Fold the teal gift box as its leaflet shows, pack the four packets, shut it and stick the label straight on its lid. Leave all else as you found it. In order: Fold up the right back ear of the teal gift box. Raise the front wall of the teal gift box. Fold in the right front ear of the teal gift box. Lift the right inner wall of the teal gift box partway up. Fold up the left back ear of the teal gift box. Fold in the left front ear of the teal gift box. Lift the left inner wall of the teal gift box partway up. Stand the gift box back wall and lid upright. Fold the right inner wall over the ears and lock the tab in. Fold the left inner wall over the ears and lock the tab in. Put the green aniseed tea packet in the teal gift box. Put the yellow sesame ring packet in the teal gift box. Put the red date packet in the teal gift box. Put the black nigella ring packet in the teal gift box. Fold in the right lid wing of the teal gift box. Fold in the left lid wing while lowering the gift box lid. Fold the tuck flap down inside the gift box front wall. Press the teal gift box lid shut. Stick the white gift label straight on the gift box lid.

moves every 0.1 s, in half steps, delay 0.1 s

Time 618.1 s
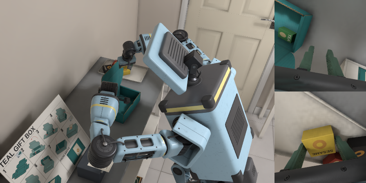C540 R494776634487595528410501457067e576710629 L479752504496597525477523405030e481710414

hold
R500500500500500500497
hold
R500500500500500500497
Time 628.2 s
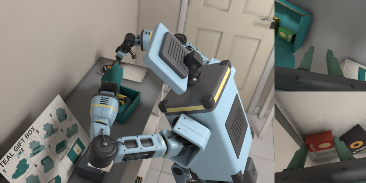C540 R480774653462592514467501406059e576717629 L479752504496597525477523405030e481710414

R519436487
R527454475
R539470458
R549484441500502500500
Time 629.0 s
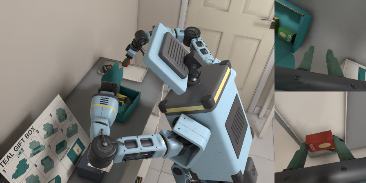C540 R499759633462591515465501406059e595707635 L479752504496597525477523405030e481710414

R565488420498502499500
R565488420498502499500
R559490415498502499500
R548490410500504500500
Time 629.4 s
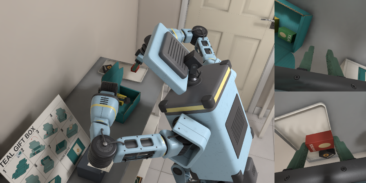C540 R513756615462591515463500407059e605706637 L479752504496597525477523405030e481710414

R527494402e477476492
R506496397e449468486
R486500397499502497500e420464474
R469500400e406464466
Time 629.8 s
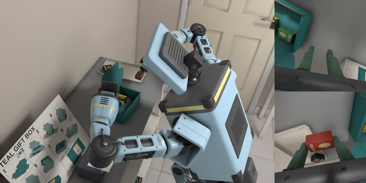C540 R518755594462591516461500408059e601701635 L479752504496597525477523405030e481710414

R461502403500502500500e402470459
R460502405e404476451
R461502403499502502500e407478444
R461504403e410480437
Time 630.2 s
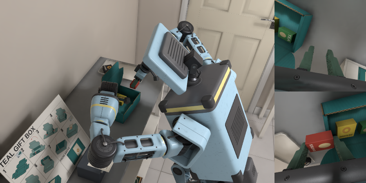C540 R510756572463591517459501409059e579694625 L479752504496597524477523405030e481710414

R465502413498502499500
R473502430
R485500460
hold
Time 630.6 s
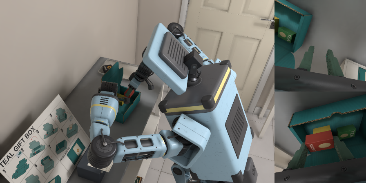C540 R504756554464592517458500409059e563691612 L479752504496597525478523405030e481710414

hold
hold
hold
hold
R489518506
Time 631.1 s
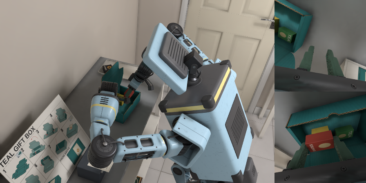C540 R504756554464592517458500409059e561691611 L479752504496597525477523405030e481710414

R480536511
R489538506
R503532499
R511530494
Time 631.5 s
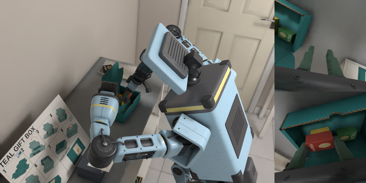C540 R501762555464592517458500409059e560695611 L479752504496597525477523405030e481710414

R514532493
R508540497
R503544499e490516498
R500536500
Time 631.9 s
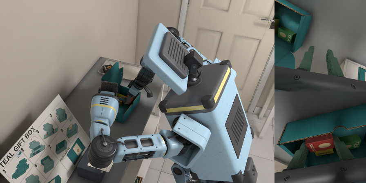C540 R504770554464592517458500409059e558699612 L479751504496597525477523405030e481710414

R500526500502500501512
R500514500
hold
hold
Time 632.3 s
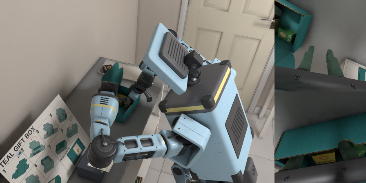C540 R503776554463591518458501409071e556701611 L479752504496597525477523405030e481710414

R500494500
R503466499
R506436496
R506422496
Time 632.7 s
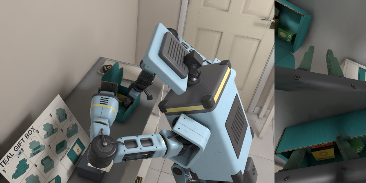C540 R504770554463591518458501409071e557699611 L479752504496597525477523405030e481710414

R504426502498500499507
R504446515498504499500
R510470531500506500500e531482519
R518488552500508500500e541492530
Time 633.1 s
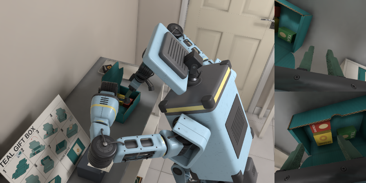C540 R505757556464592517457500410078e562692612 L479752504496597525477523405030e481710414

R527500572498512499500e554506545
R532506588499516497500e566512552
R537506596499518497500
R538504599498518499500
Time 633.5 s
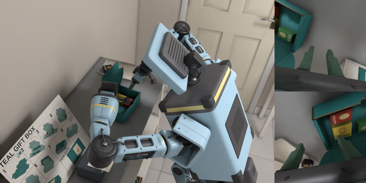C540 R511756573466592520448500415078e573693621 L479752504496597525477523405030e481710414

R536504598498516499500
R531506596499518497500
R522506596499520497500e562518524
R499506588499520497500e536510512
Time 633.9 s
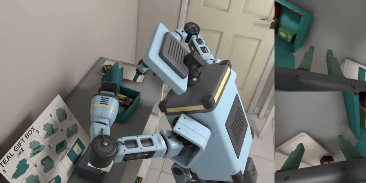C540 R518758595470593523437499423078e591699632 L479751504496597525477523405030e481710414

R477506580499522497500
R449508567499524497500
R428508557498524499500
R415506551498522499500
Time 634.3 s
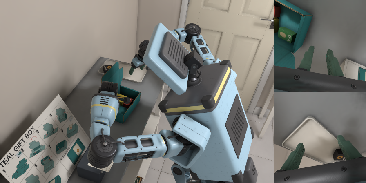C540 R510759611477594526424500435078e593701633 L479751504496597525477523405030e481710414

R410506547498522499500e421500470
R408508541498524499500e416502463
R408506541498522499500e415508459
R414506540498520499500
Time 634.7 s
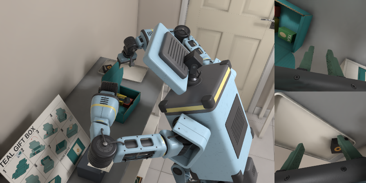C540 R491761621483595528414500449078e577702627 L479751504496597525477523405030e481710414

R418506539500520500500
R427506535500518500500
R436504530500516500500
R449502520500512500500
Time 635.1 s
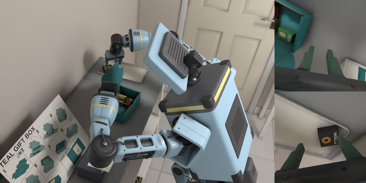C540 R474762630489595529407500462078e560706616 L479752504496597525477523405030e481710414

R472502507
hold
hold
hold
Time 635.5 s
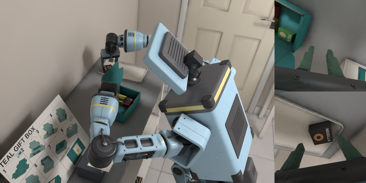C540 R469763632490595529406500466078e552709609 L479752504496597525477523405030e481710414

R492528507
R487556514
R490562517
R494548517
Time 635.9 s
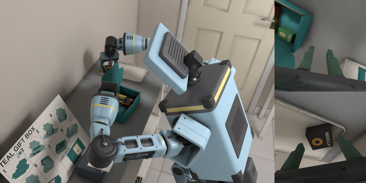C540 R467771634490595529406500466078e550713608 L479752504496597525477523405030e481710414

R498526510
hold
hold
R500500500500502500497
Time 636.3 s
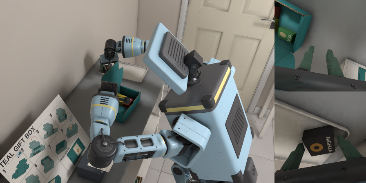C540 R467776636490595529406500466078e549717606 L479752504496597525477523405030e481710414

hold
R500500500500500500497
hold
R500500500500500500497
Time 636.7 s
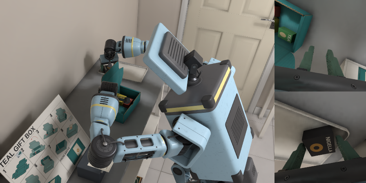C540 R467776636490595529406500466072e548717606 L479752504496597525477523405030e481710414

R500500500
R500500500500500500497
hold
R500500500500500500497
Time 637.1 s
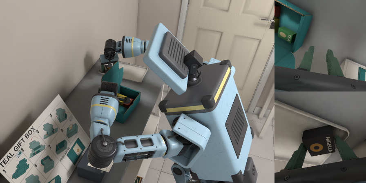C540 R467776636490595529406500466066e548717606 L479752504496597525477523405030e481710414

hold
R500500500500500500497
hold
R500500500500500500497
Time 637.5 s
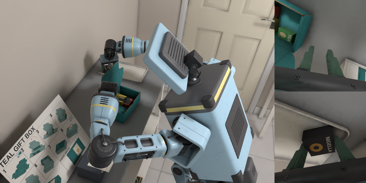C540 R467776636490595529406500466059e548717606 L479752504496597525477523405030e481710414

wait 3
R505470498
R511440494
R520436489500496500500
R530452483500494500500
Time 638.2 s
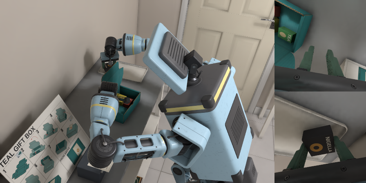C540 R468769635490595529406500466059e550713608 L479752504496597525477523405030e481710414

R547470475500490500500
R562486467498486499500
R574490459498482499500e577470553
R581490454498478499500
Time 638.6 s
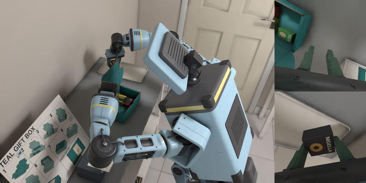C540 R478762630487595529409500459059e562706618 L479752504496597525477523405030e481710414

R585488449498478499500
R587488450500478500500
R589488451498478499500
R589488451499476497500e574490525
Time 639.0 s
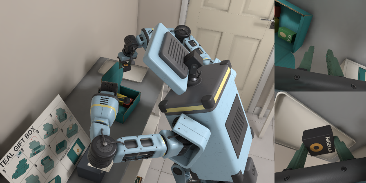C540 R496759620482595526417500444059e580701628 L479752504496597525477523405030e481710414

R580488446499476497500e562490518
R570490440498478499500e548492511
R548492430498480499500
R523494420499482497500
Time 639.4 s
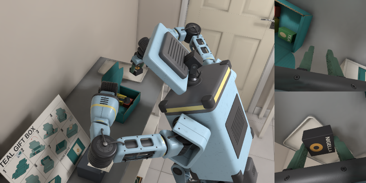C540 R514756608478595523428500431059e594700633 L479751504496597525477523405030e481710414

R496496412501482498500
R475500407500484500500
R465502405498486499500e425478463
R460502405498488499500e420478454
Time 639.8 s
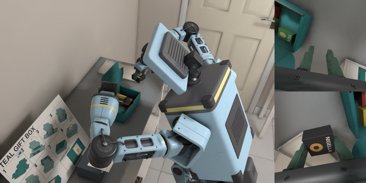C540 R515755589476595520438501422059e587697629 L479752504496597525477523405030e481710414

R459502406500488500500e421482451
R459502406500488500500
R460502405500486500500
R459502406499486502500
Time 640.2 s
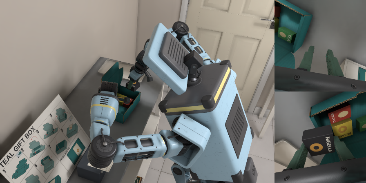C540 R507756568475595517445501416059e569693618 L479751504496597525477523405030e481710414

R459502406499488502500e435494435
R460502405500488500500e438494430
R465500413500488500500e447498434
R469502429500490500500e460500444
